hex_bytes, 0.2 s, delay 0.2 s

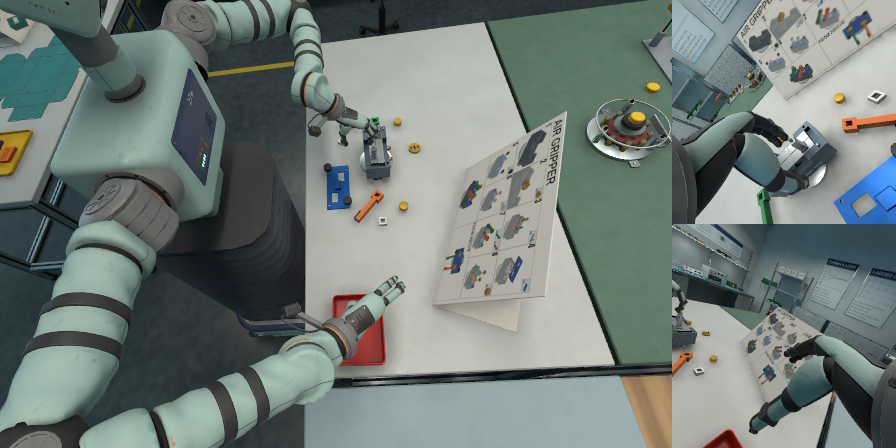R -4 628 173, 13 85 51, 87 -34 35, 81, tips 13 -10 103, 18 89 104, 3 90 105. L -24 713 611, 0 100 0, -100 0 -3, 51, tips 12 -7 104, 18 -71 105, 3 -71 105. Base. Camera 1714, -10 88 46, 99 12 0

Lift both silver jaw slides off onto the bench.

80080080080080080000080080080080080080080080080078B74E9828008008005C2800800800800800800800800800800800800
